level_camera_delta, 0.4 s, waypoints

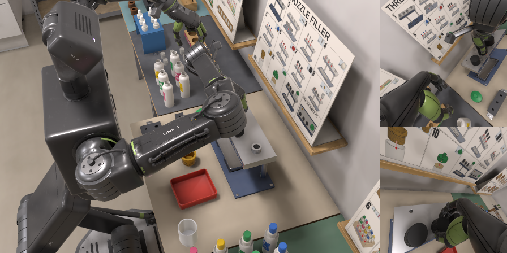R 84 934 918, 0 100 0, 90 1 -44, 32, tips 16 21 124, 24 67 125, 6 70 125, -10 41 58, -22 41 53. L -46 836 1148, -1 100 0, -100 -1 8, 46, tips 16 -16 124, 24 -77 126, 6 -77 125, -10 -40 66, -21 -39 60. Base. Camera 1151, -4 74 67, 100 5 0

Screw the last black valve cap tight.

R499500497499599500486t501523494i498490497m500491497r500502498l500501498 L500500500500500500501t500500500i500500500m500500500r500500500l500500500 B500501500
